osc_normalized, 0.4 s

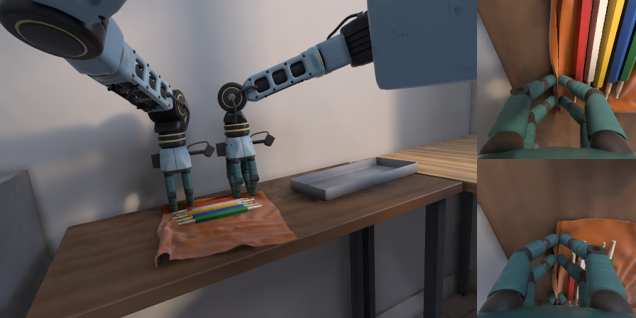R 532 8 21, 0 0 -100, -97 25 0, 0, tips 19 -4 131, 19 11 132, -19 8 132, -19 -8 132. L 571 152 17, 0 0 -100, -96 27 0, 0, tips 19 9 132, 19 -7 132, -19 -5 132, -19 11 131. Base. Camera -17 326 216, 85 -49 -18, -51 -85 -11

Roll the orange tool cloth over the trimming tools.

[0.110, -0.018, 0.008, -0.001, -0.009, 0.134, 1.00, 0.000, 0.000, 0.000, 0.000, 0.000, 0.000, 0.000, 0.000, 0.000, 0.000, 0.000, 0.000, 0.014, -0.014, 0.027, -0.002, 0.003, 0.203, 0.99, 0.000, 0.000, 0.000, 0.000, 0.000, 0.000, 0.000, 0.000, 0.000, 0.000, 0.000, 0.000, 0.000, 0.000, 0.000]
